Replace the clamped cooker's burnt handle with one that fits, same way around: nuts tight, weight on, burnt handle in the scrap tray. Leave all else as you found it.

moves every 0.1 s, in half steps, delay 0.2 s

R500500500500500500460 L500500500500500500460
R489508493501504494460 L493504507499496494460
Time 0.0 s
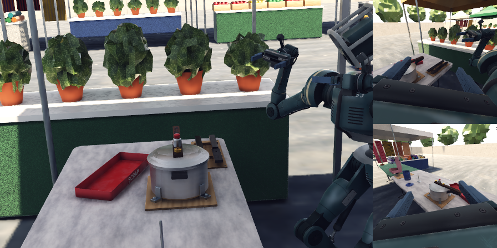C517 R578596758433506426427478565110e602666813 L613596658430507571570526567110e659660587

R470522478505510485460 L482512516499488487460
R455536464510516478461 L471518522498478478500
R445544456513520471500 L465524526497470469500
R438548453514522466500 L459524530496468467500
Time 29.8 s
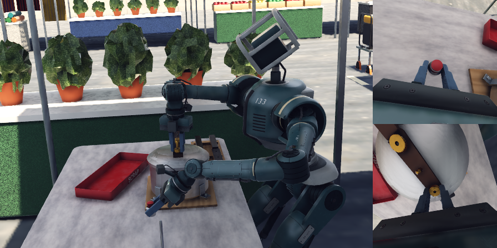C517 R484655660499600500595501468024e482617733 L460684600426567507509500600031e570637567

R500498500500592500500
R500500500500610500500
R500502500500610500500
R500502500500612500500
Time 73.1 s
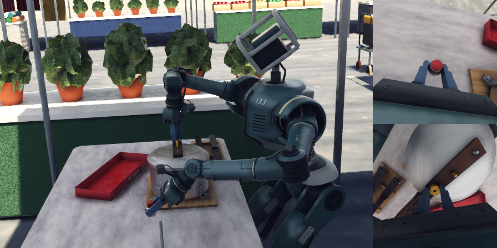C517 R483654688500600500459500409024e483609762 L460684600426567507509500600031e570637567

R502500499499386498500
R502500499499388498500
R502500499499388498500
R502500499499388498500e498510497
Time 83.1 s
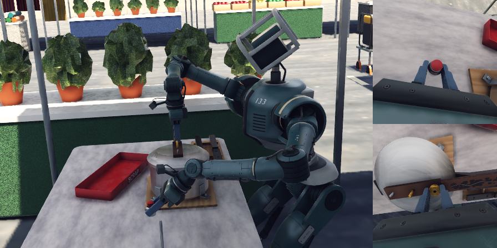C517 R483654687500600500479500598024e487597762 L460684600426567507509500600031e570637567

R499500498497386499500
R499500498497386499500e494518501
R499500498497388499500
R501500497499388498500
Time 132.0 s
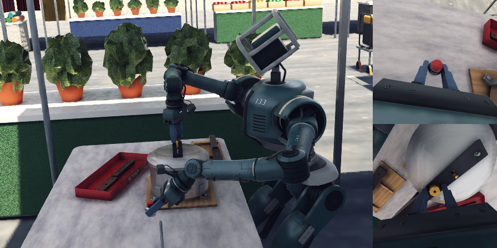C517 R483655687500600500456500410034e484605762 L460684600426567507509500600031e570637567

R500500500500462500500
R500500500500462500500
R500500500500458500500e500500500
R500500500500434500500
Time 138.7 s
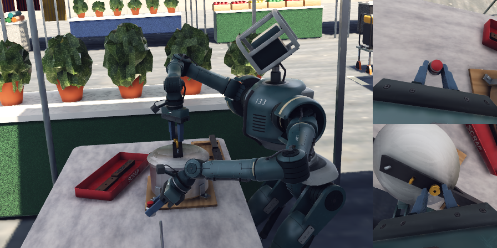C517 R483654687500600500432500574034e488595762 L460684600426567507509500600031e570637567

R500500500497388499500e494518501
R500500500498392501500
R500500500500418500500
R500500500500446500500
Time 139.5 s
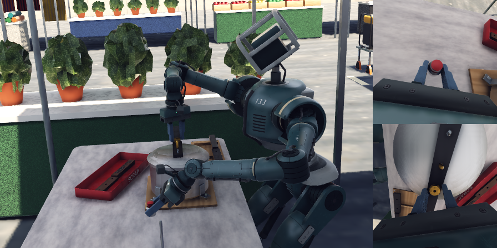C517 R483654687500600500412500453034e485603762 L460684600426567507509500600031e570637567

R500500500499464498500
R500500500499464498500
R500500500500462500500
R502500499500462500500e501496497
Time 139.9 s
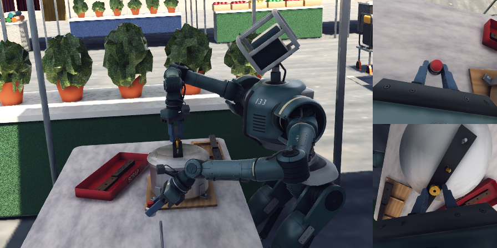C517 R483654687500600500430500429034e484604762 L460684600426567507509500600031e570637567

R502500499500464500500
R500500500500460500500
R500500500500432500500
R500500500500404500500
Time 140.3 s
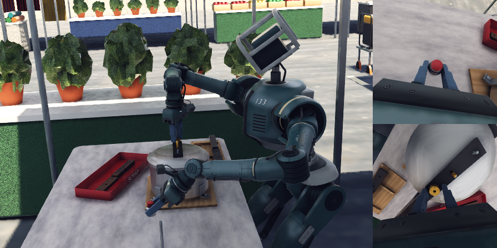C517 R483654687500600500449500414034e484605762 L460684600426567507509500600031e570637567

R501500502499390498500
R500500500499388498500
R498500501500388500500e496512498
R500500500500388500500
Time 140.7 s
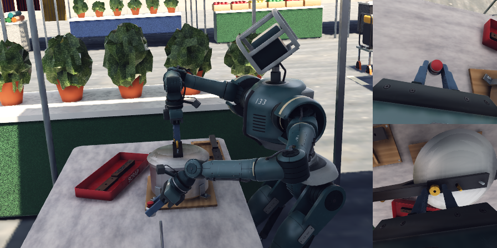C517 R483654687500600500521500402034e483609762 L460685600426567507509500600031e570637567

R502500499500388500500
R500502500499404498466
R500500500500480500500
R500500500500562500500e504486502
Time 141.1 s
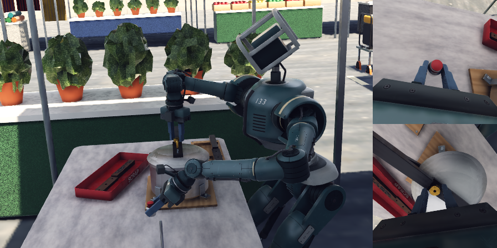C517 R483654687500600500586500448034e482612761 L460684600426567507509500600031e570637567

R500500500501604502500
R500500500501614502500
R500500500501614502500
R500500500501608502500e506480501
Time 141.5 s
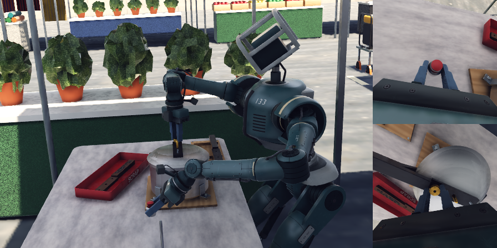C517 R483655687500600500556500417024e482611761 L460685600426567507509500600031e570637567

R500500500501582502500
R500500500500554500500
R500500500502540499500
R500500500502536499500
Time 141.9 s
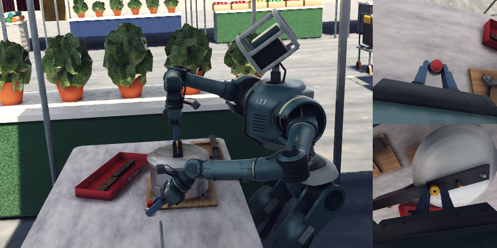C517 R483655687500600500491500400024e483608762 L460684600426567507509500600031e570637567

R500500500500536500500
R500500500501538502500
R500500500501538502500
R500500500500536500500
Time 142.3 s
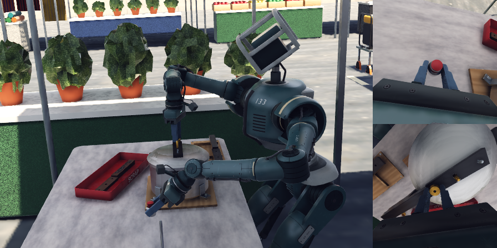C517 R483655687500600500463500407024e483607762 L460684600426567507509500600031e570637567

R500500500500536500500e504488500
R500500500500536500500
R500500500500538500500
R500500500500538500500
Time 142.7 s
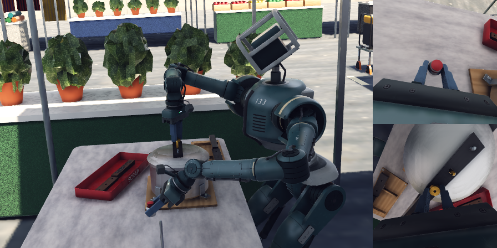C517 R483655687500600500442500418024e484605762 L460685600426567507509500600031e570637567

R500500500502536499500
R500500500502536499500
R500500500500536500500
R500500500500536500500
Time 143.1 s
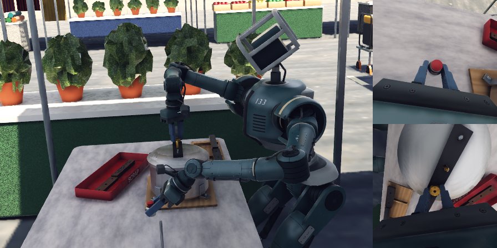C517 R483655687500600500422500438024e484604762 L460684600426567507509500600031e570637567

R500500500501538502500
R500500500501542502500
R500500500500568500500e507480500
R500500500500596500500
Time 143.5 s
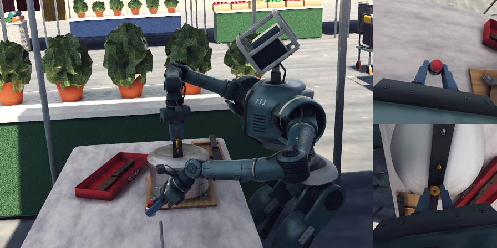C517 R483655687500600500406500465024e485603762 L460684600426567507509500600031e570637567

R500500500501610502500
R500500500503612501500
R500500500503612501500e510476494
R500500500501612502500
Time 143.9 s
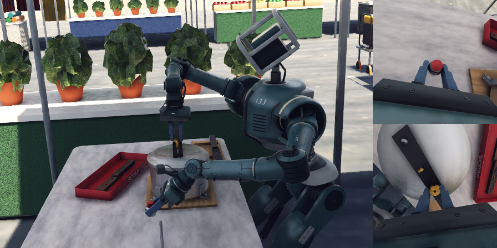C517 R483655687500600500406500534024e486599762 L460684600426567507509500600031e570637567

R498500501501612502500
R498500501501612502500e513472494
R498500501503614501500
R498500501504614502500
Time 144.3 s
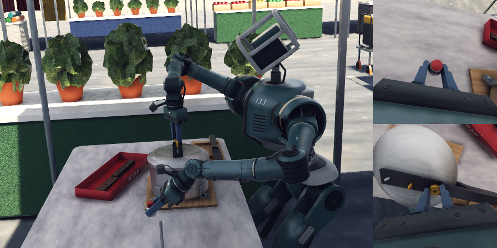C517 R483655687501600499462501592024e488594762 L460684600426567507509500600031e570637567

R498500501504612502500
R498500501503612501500e520468490
R498500501503612501500
R498500501503602501500
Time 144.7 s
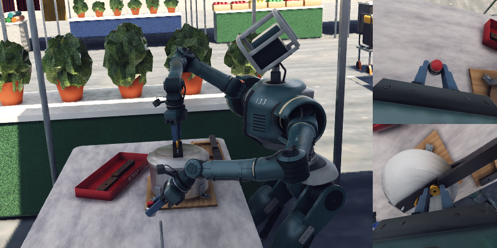C517 R483655687500600499543501590024e491589761 L460684600426567507509500600031e570637567

R498500501503564501500
R498500501503524501500
hold
hold
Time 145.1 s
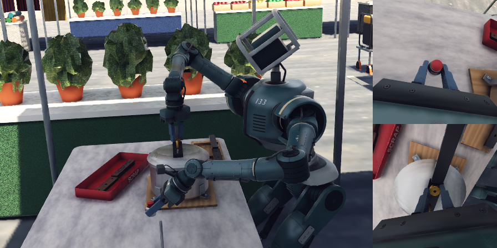C517 R483655687500600500586500551024e495583759 L460684600426567507509500600031e570637567

R498500501500454500510
R498500501500408500500
R498500501500390500500
R500500500499388498500
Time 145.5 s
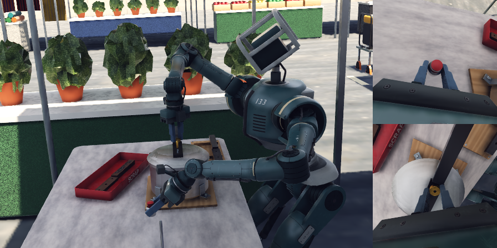C517 R483655687500600500573500568029e494584759 L460684600426567507509500600031e570637567

R502500499499388498500e486524504
R500500500500388500500
R500498500500388500500
R501500502499388498500
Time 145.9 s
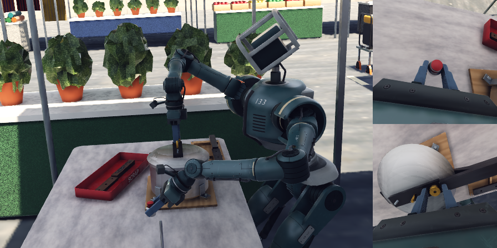C517 R483655687500600500499500600034e491590761 L460684600426567507509500600031e570637567

R500500500499388498500
R502500499499386498500e491520501
R502500499499386498500
R500500500500388500500
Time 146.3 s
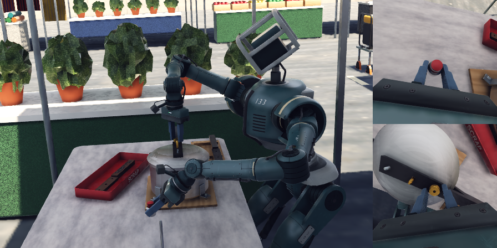C517 R483655687500600500425500567034e488596762 L460684600426567507509500600031e570637567

R500500500498388501500
R500500500499388498500e492518502
R500500500499388498500
R500500500499388498500
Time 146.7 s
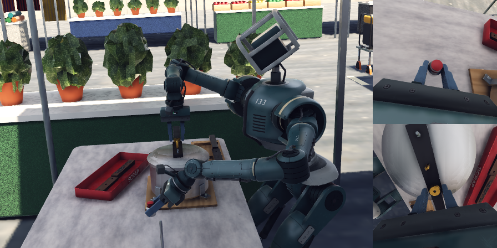C517 R483655687500600500400500500034e486601762 L460684600426567507509500600031e570637567

R500500500500386500500
R500500500500392500500e494516499
R502500499500418500500
R500500500500446500500
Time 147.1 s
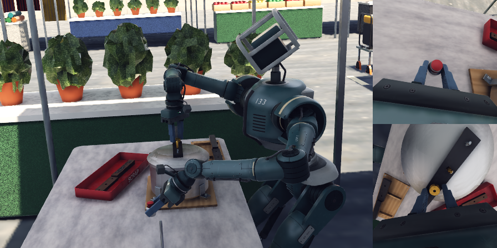C517 R483655687500600500441500419034e484605762 L460685600426567507509500600031e570637567

R500500500499460498500
R500500500499464498500
R500500500500464500500
R500500500500458500500
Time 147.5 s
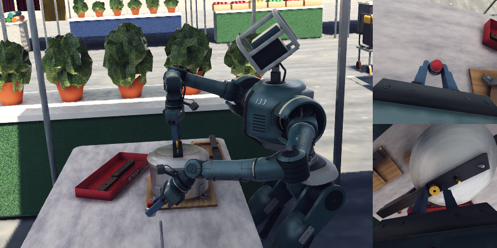C517 R483655687500600500475500403034e483607762 L460685600426567507509500600031e570637567

R500500500500432500500e499504498
R500500500500406500500
R500500500500392500500
R500500500499388498500
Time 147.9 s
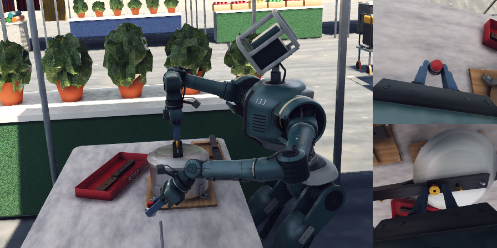C517 R483655687500600500521500402034e483609762 L460685600426567507509500600031e570637567

R501500502499388498500e497512499
R500500500500402500466
R500500500500464500500
R500500500500532500500
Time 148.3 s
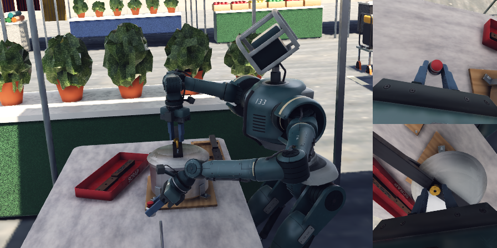C517 R483655688500600500586500448034e482612761 L460685600426567507509500600031e570637567

R501500502500580500500
R500500500501604502500
R500500500501612502500e506478501
R500500500501612502500
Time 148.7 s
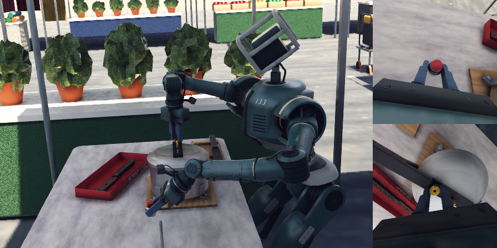C517 R483655687500600500575500434024e482612761 L460684600426567507509500600031e570637567

R500500500502612499500
R500500500502608499500
R500500500501582502500
R500500500501554502500
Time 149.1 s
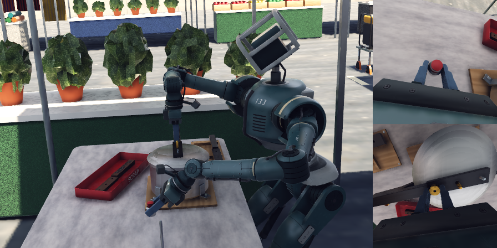C517 R483655687501600500491500400024e483608762 L460684600426567507509500600031e570637567

R500500500500540500500e504486500
R500500500500538500500
R500500500500538500500
R500500500500536500500
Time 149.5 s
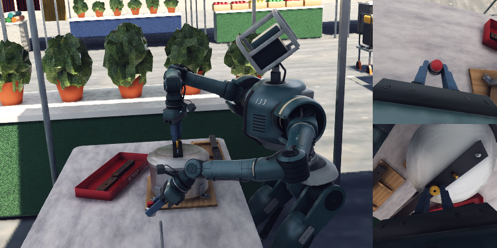C517 R483655687500600500452500412024e484606762 L460684600426567507509500600031e570637567

R500500500500536500500
R500500500500538500500
R500500500501538502500
R500500500503536501500
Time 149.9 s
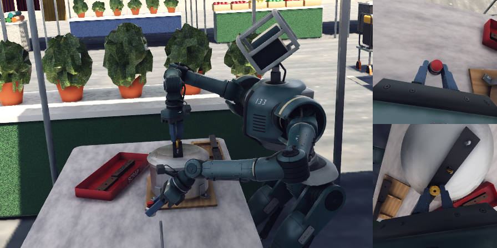C517 R483655688500600499430500429024e484605762 L460684600426567507509500600031e570637567

R500500500500536500500
R500500500500536500500
R500500500500536500500
R500500500500538500500
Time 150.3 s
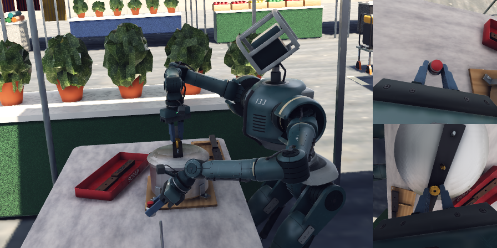C517 R483655688500600500415500448024e485604762 L460684600426567507509500600031e570637567

R500500500500538500500
R500500500500536500500e505486497
R500500500500536500500
R499500498500540500500
